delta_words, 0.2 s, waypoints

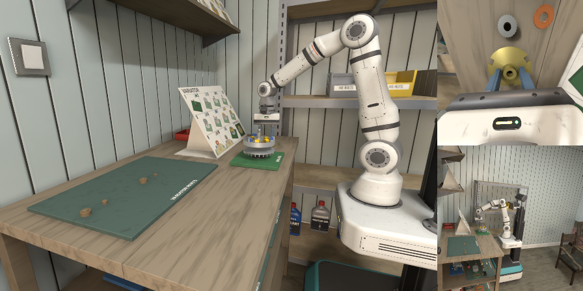R 210 255 1027, 0 100 -1, -97 0 25, 39. Base. Camera 1117, -1 26 97, 100 2 0

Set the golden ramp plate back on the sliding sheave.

R right 1 up 1 cw 1 close 22 B501500500
